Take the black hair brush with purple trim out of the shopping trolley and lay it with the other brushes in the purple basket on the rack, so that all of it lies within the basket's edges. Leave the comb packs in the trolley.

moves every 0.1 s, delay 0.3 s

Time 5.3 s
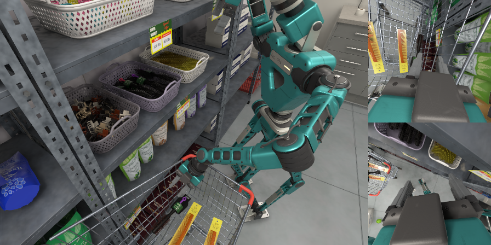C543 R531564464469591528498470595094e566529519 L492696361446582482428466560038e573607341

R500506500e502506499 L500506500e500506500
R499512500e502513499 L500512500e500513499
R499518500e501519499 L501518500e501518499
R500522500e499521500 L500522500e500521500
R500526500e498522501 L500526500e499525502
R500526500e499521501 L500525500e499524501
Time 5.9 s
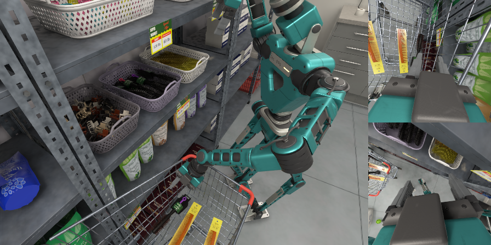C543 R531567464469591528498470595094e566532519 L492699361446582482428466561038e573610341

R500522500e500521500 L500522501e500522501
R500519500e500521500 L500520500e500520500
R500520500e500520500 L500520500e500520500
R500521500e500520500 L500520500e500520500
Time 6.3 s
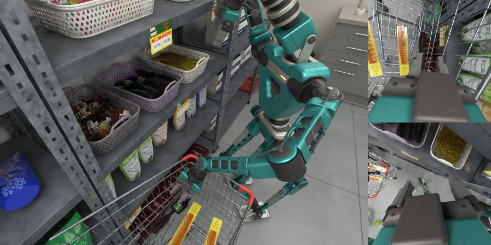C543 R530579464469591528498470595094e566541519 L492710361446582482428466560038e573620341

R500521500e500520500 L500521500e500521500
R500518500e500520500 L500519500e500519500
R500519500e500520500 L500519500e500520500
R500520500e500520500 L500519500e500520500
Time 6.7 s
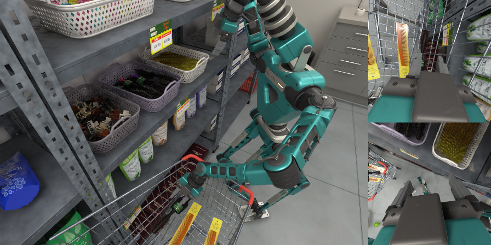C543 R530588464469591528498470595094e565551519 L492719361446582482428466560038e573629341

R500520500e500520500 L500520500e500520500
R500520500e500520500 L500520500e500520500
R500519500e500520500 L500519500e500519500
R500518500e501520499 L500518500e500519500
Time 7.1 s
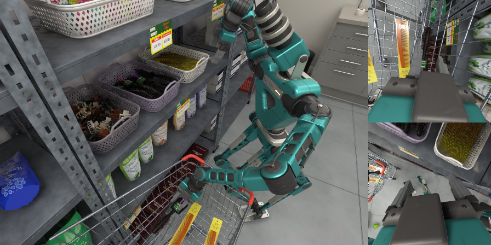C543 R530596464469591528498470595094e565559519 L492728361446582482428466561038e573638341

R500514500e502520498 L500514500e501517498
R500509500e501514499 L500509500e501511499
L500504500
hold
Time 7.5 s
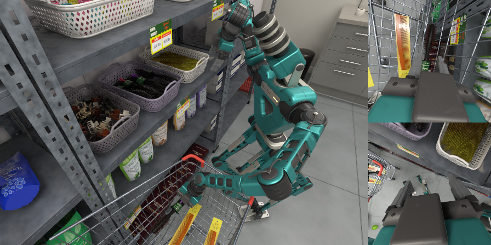C543 R530605464469591528498470595094e566568519 L492736361446582482428466561038e573647341

hold
hold
hold
L497508501
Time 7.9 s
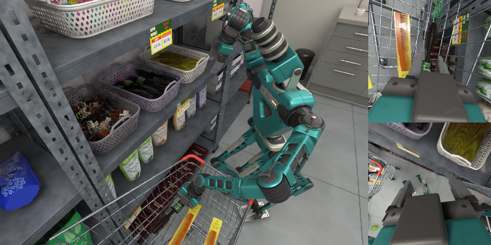C543 R531607464469591528498470595094e566572519 L492738361446582482428466561038e573649341

L494517503500501499500
R500501500 L492523504
L491526504
L491526504
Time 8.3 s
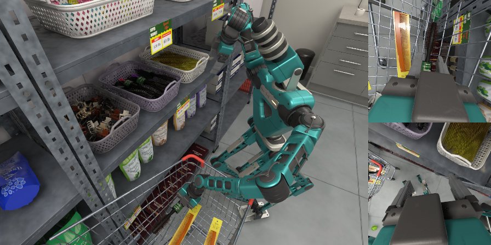C543 R530607464469591528498470595094e566572519 L491741361446582482428466561038e573650341

L491524504
L493520503
R500500500 L495516503
L496512502
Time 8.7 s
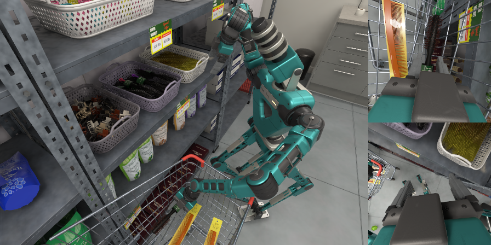C543 R531607464469591528498470595094e566572519 L487752363446583482428467561038e568658348

L497509501
hold
L499501500
hold
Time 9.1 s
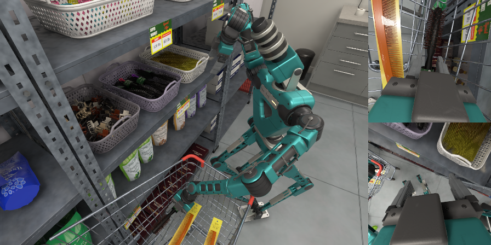C543 R531607464469591528498470595094e566572519 L485759364446582482428466561038e566664353

L500500500
L500500500501500500462
L500500500
hold
hold
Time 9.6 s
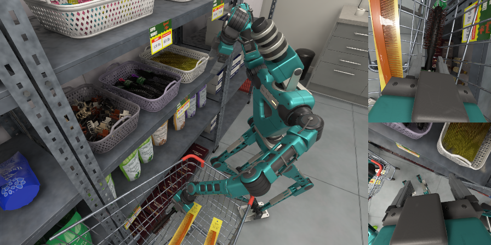C543 R531607464469591528498470595094e566572519 L485759364446582482428466561038e565665354

hold
hold
hold
hold
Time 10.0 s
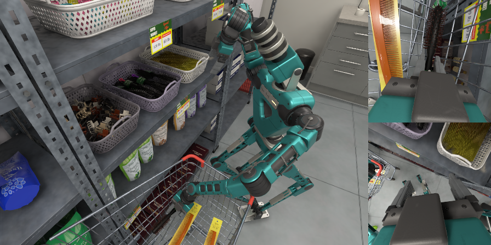C543 R531607464469591528498470595094e566572519 L485759364446583483428466561020e566665354

L501499500
L503492498
L505483497
L508477497
L509475497
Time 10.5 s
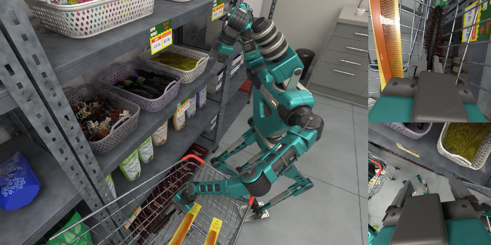C543 R530607464469591528498470595094e566572519 L485759364446583483428466561017e566664354

L506484497
hold
hold
hold
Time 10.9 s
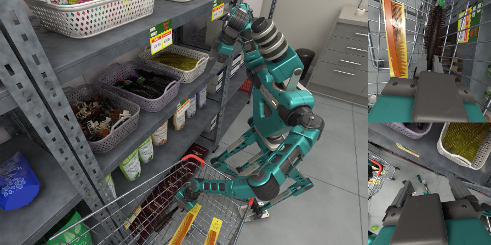C543 R531607464469591528498470595094e566572519 L488749362446582483428466561017e569658347

L500499500
R500496500e500496500 L500495500e498493501
R500488500e500488500 L500488500e498486501
R500481500e501481499 L499481501e499481501
R501476500e501479499 L500476501e500478499
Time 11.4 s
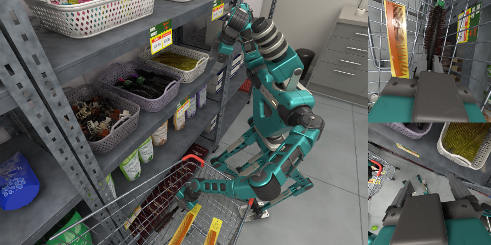C543 R531607464469591528498470595094e566572519 L489749362446583483428466561017e569657346

R500475500e500480499 L500475500e501477498
R500478500e500480499 L500478500e500479499
R500481500e500480500 L500480500e500480500
R500480500e500480500 L500480500e500480500
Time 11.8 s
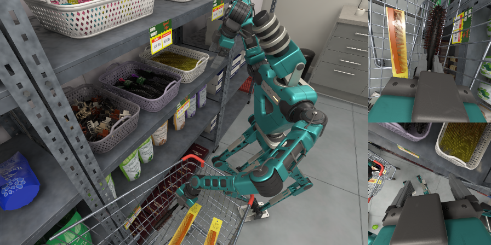C543 R531599464469591528498470595094e566565518 L489741362446583483428466561017e569649346

R500480500e500480500 L500480500e500481500
R500483500e499480500 L500482500e500482501
R500488500e499481502 L500487499e499485503
R500494500 Le499492502
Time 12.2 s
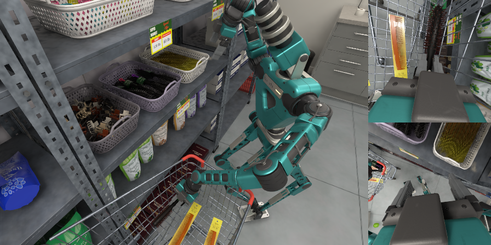C543 R531590464469591528498470595094e566556518 L489731362446583483428466561017e569639346

hold
hold
hold
hold
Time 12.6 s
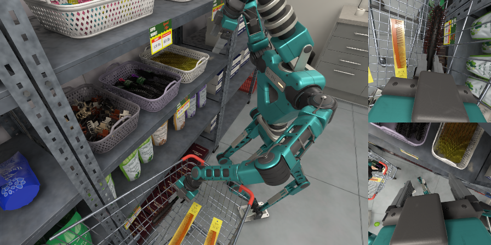C543 R531584464469591528498470595094e566549519 L489726362446583483428466561017e569633347

L501485501500502501500
L503469502500503501500
L504458503501504502500
L504453505502504502500
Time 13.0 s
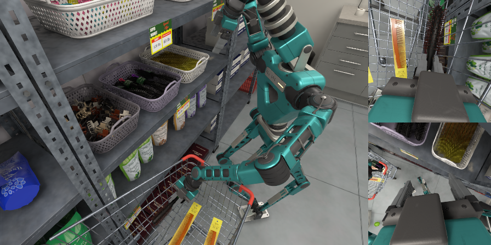C543 R531584464469591528498470595094e566549519 L489726362446583483428466561017e569633346

L504449507502504502500
Re500500500 L504446510502505502500e514469488
L503446512502505503500e514470490
L502446514502505503500e514473492
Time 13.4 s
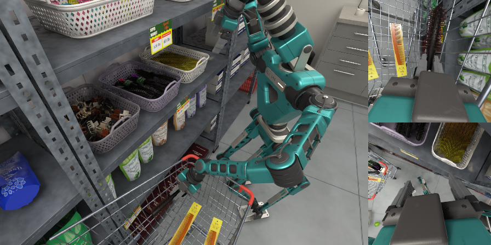C543 R531584464469591528498470595094e566549519 L490709364443581487433463564017e574623340

L501447516502506503500e513476494
L499448519503506504500e511479496
L498447520504505504500e509479498
L498448522504505504500
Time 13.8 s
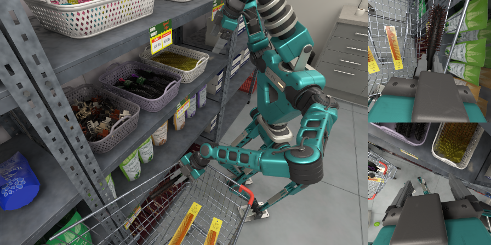C543 R531584464469591528498470595094e566549519 L492685369439579494440458568017e581611335

L497449523504506505500
L497450524504506505500
L497450525504506505500
L495450527505506505500e500482506
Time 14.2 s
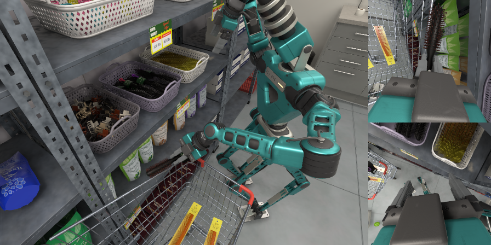C543 R531584464469591528498470595094e566549519 L491662378434575504448451570017e585602334

L494451528505506505500
L492451529506506506500
L489454531507506506500
L485457534507507506500
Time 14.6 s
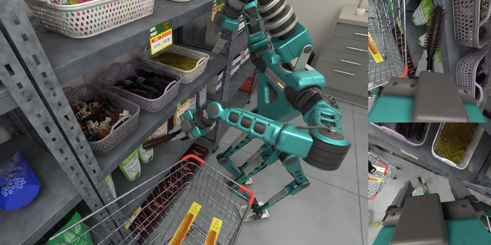C543 R531584464469591528498470595094e566549519 L489639389429569515459443571017e586595335

L479463537508507506500
L472470538509507505500
L466478538509507505500e471500526
L463485538508507505500e469503530
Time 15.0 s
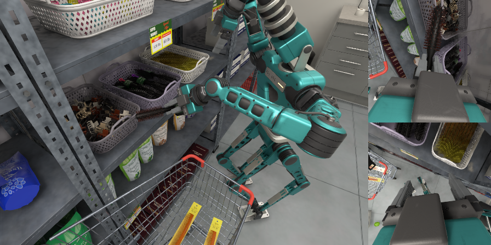C543 R531584464469591528498470595094e566549519 L484619403426561528471433569017e582590340

L461490539507506505500
L461494539507505504500
L463498541506505503500
L466503543503506502500
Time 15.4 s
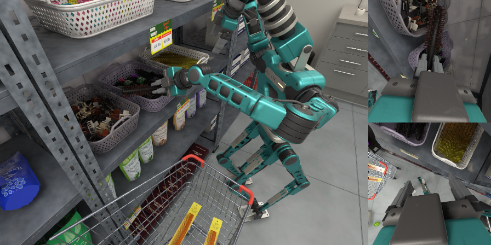C543 R531584464469591528498470595094e566549519 L470608420426551544483423562017e569590352

L474513544500507502500
L483522544497508501500
L492527541492510500500
L500529537488511499500
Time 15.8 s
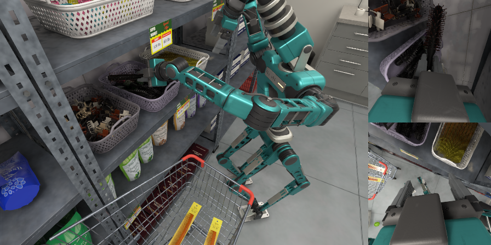C543 R531584464469591528498470595094e566549519 L454607438429545554491418556017e554597370

L505524529487510498500
L506517521487509498500
L507513514489507498500
L507511511490505498500
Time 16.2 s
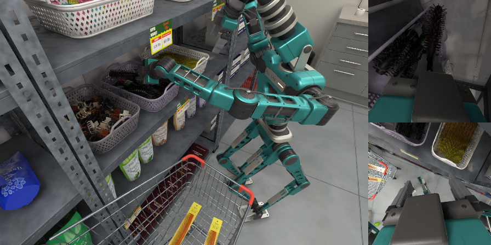C543 R531584464469591528498470595094e566549519 L449618456438551559500424565017e548604390

L505510508491504499500
L504510508493504499500
L502510506494503500500
L501508504496501501500
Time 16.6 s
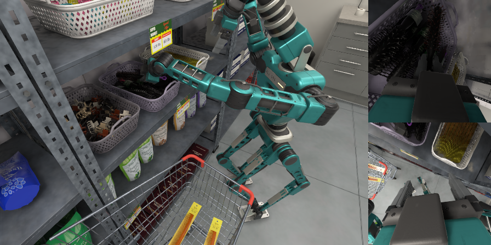C543 R531584464469591528498470595094e566549519 L452625463446563556506437577018e547603403

L500504503
L499503502
hold
hold
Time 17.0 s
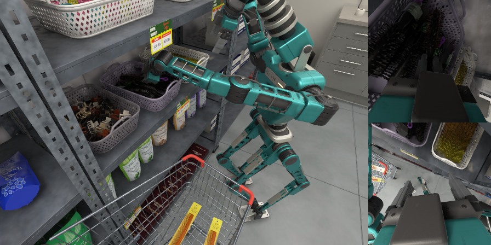C543 R531584464469591528498470595094e566549519 L454628466450569553509443582018e548603409

L499502501500500500519
hold
L499502501
hold
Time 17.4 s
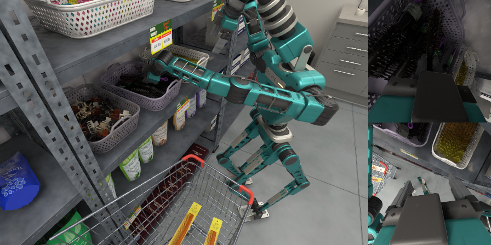C543 R531584464469591528498470595094e566549519 L454628466450568553509443582017e548603408

hold
hold
L499498498500499501500
L500493496502498502500
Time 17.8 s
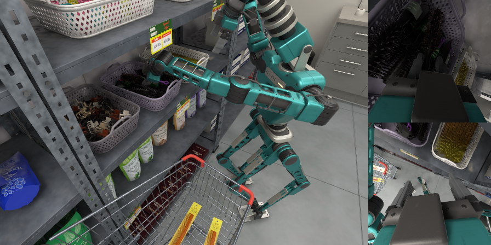C543 R531584464469591528498470595094e566549519 L454628466450569553509443582036e548604409

L502486493504497503500
L504482489506497504500
L508479484507496506500
L514476478508494507500
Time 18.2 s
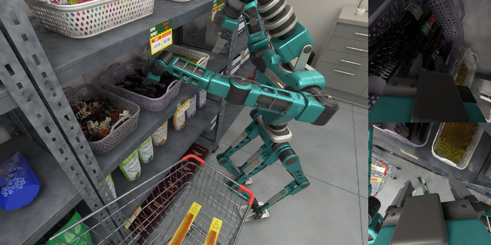C543 R531584464469591528498470595094e566549519 L454627465448567553509443581036e548603405

L520475472507494507500
R500500500 L526478468505495505500e520479448
L531484466502496503500e524479453
L534491466497498501500e526482458
